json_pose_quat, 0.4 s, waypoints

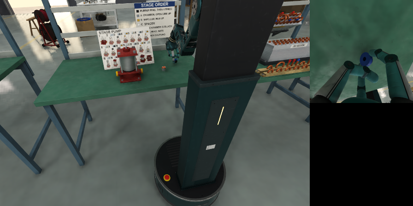R 596 -34 816, -12 -14 -98, -66 -73 18, 40, tips 0 29 106, 27 15 155, -22 13 154. Base. Camera -584 349 1328, 78 -14 -62, -20 -98 -3
{"arm": {"position": [0.596, -0.034, 0.816], "rotation": [0.086, 0.928, -0.360, -0.030], "gripper": 0.040, "thumb": [0.000, 0.029, 0.106], "index": [0.027, 0.015, 0.155], "middle": [-0.022, 0.013, 0.154]}, "base": [0.000, 0.000, 0.000]}

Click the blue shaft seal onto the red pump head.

{"arm": {"position": [0.594, -0.036, 0.821], "rotation": [-0.064, 0.930, -0.361, 0.024], "gripper": 0.025, "thumb": [0.000, 0.029, 0.105], "index": [0.019, 0.011, 0.153], "middle": [-0.013, 0.008, 0.150]}}
